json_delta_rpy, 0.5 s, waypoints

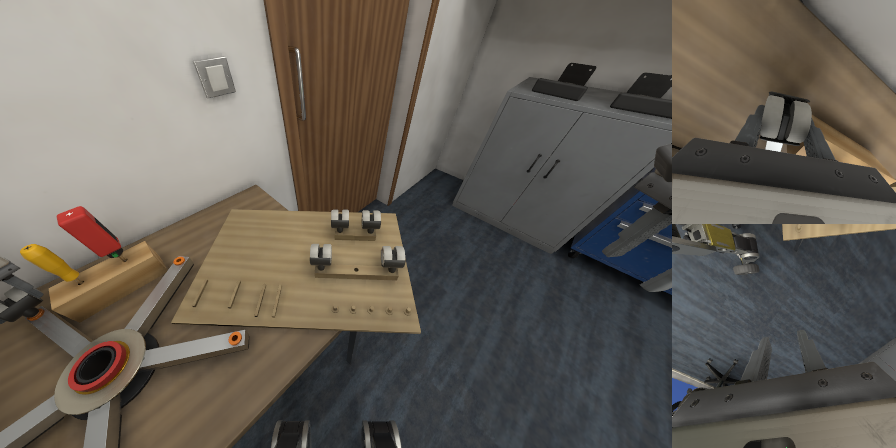R 271 -359 302, 0 0 -100, 99 11 0, 37. L 323 667 73, 0 1 -100, 92 -40 -1, 49. Base. Head 0 46. Camera 121 0 526, 69 0 -72, 0 -100 0

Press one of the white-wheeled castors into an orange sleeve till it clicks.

{"right": {"position": {"x": -0.2, "y": -0.3, "z": -0.1}, "rotation": {"roll": 0.1, "pitch": -0.1, "yaw": 0.0}}, "left": {"position": {"x": -0.3, "y": 0.4, "z": 3.0}, "rotation": {"roll": 0.5, "pitch": 0.0, "yaw": -0.1}, "grip": 0.36}}
